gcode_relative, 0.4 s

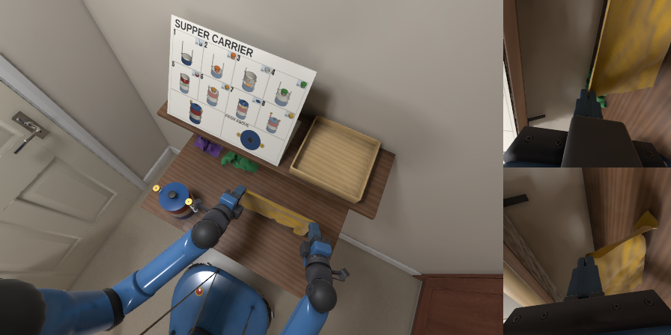R 514 -177 235, 80 27 -53, -55 -1 -84, 2. L 515 92 235, 84 -1 -54, -54 0 -84, 2. Base. Camera 293 -51 1037, 36 17 -92, 47 -88 2

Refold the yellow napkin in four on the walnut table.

T1 G91 G1 X-35.4 Y0.8 Z-33.8 A-1.1 B3.4 C-1.8 S2.8
T2 G91 G1 X-35.1 Y-0.2 Z-33.8 A0.3 B3.4 C-0.3 S2.8
